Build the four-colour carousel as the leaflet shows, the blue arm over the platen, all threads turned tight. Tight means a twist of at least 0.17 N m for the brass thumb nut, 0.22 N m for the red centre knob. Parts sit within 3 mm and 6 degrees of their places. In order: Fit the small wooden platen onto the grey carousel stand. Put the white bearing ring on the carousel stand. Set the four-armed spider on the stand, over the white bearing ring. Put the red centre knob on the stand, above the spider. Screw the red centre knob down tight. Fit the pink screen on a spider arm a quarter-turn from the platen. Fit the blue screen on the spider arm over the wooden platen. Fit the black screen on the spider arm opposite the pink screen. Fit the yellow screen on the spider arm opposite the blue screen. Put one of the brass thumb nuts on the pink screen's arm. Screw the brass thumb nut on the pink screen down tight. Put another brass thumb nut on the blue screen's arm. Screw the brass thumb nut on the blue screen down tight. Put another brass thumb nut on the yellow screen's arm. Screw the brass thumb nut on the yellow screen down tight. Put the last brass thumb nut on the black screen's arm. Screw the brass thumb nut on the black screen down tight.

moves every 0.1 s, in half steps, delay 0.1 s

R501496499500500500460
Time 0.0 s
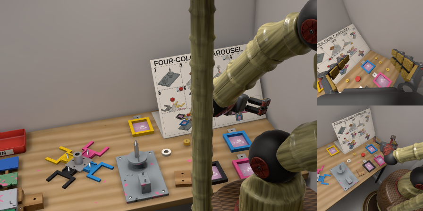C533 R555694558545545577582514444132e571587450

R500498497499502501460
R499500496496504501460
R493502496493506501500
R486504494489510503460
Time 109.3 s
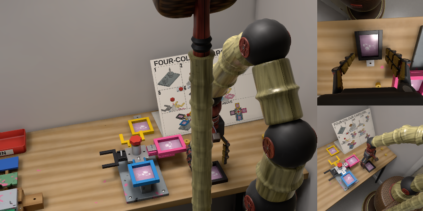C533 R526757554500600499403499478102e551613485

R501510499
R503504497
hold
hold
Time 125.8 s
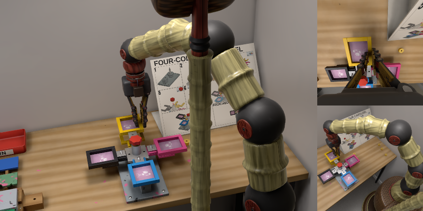C533 R469734589501600499598499521011e525623510

R503498497500498500500
R501502499503498500500
R501508499
R501508499501498501500
R501508499
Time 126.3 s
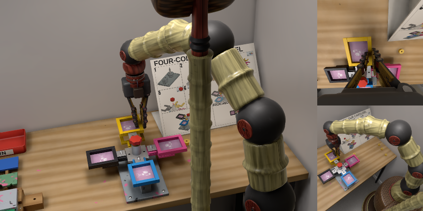C533 R468735589501600500598499522011e525623510

R504506499
R503508497
R503508497
R503508497
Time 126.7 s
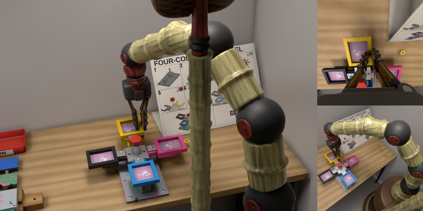C533 R468738589501600501597499523011e524623511

R501506499
R501506499
R501508499
R503508497
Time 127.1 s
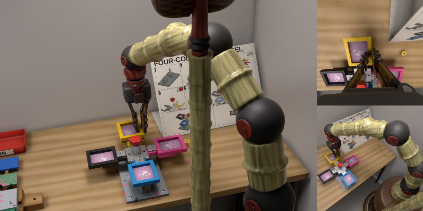C533 R468740589501600500597499523011e524624512

R503506497
R503504500
hold
hold
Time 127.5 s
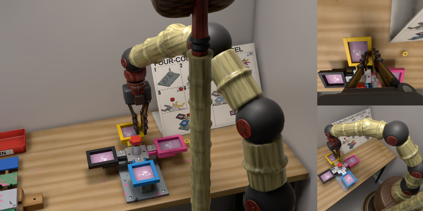C533 R468742589501600500597499523011e523625512

R501502499500500500510
R503500497
hold
hold
hold
